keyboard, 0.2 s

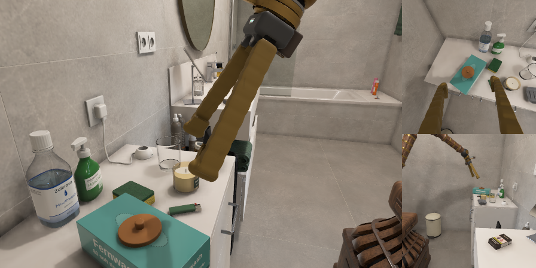R -5 169 377, -49 87 -6, -11 0 99, 140. Camera 367, 0 37 93, 100 0 0

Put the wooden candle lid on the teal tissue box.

esc
